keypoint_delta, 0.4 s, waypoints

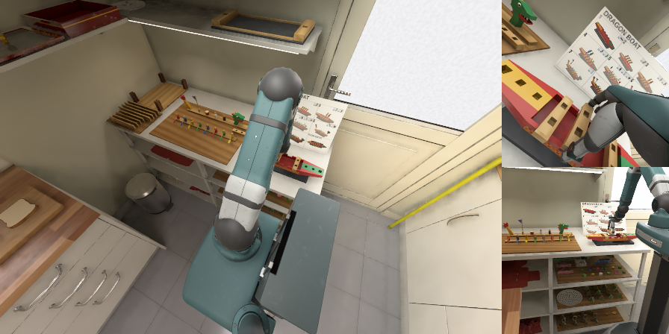R 158 760 618, -2 100 2, 43 -1 90, 62, tips 16 -4 125, 15 101 125, 7 45 63. Base. Head -65 55. Camera 1670, 0 82 57, 100 0 0

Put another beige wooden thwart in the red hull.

R499501488513502524500496498t501519502i499484504m500499501 B500500500
